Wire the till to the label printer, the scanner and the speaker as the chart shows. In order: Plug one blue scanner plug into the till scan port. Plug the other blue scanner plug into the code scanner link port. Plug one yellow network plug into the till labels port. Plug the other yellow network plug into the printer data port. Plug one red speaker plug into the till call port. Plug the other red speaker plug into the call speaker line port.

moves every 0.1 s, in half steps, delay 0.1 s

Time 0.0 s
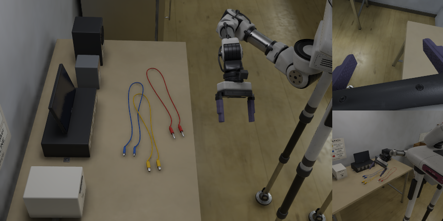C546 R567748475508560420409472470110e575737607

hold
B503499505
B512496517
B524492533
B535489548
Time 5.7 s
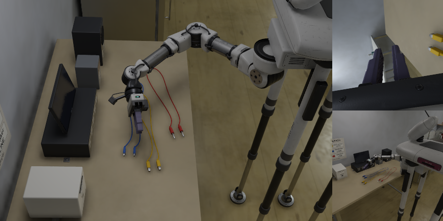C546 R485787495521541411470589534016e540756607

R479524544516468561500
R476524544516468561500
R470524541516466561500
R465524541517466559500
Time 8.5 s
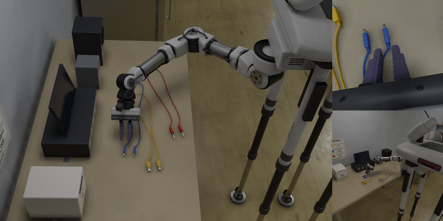C546 R470818510498579439400497500016e538759605

R507508476513502535500
R507510473513504541500
R508510472513504544500
R510508473513502541500e494468497
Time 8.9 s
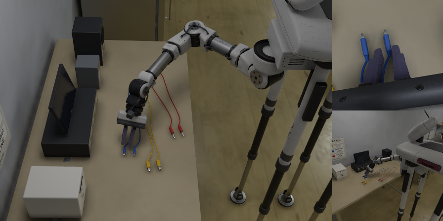C546 R472821504474580447405469501016e539751606

R510508476511500534500
R504512482507502527500
R501512490
R500510494
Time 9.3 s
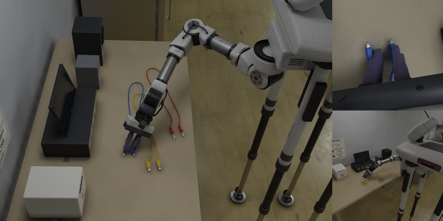C546 R473822500458576451413452500016e538752606

R494510497
R490510499
R486510500496496493500
R483512500491494486500
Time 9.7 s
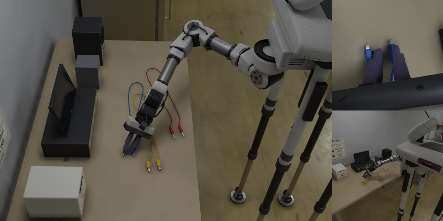C546 R472822500459576450412452500016e538752605

R483514503487494476500
R487516501484494468500
R492520503486496460500
R499520501490496453500
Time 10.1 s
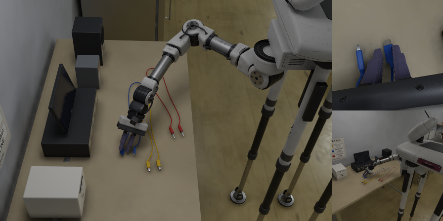C546 R470824500476576440404471500017e537753604

R497514500494498452500
R497514497498500456492
R499512499500500472483
hold
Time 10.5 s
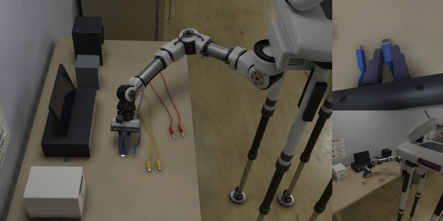C546 R469825501500578438400500499016e532759598

hold
hold
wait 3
R496500499
R496488499500504500500
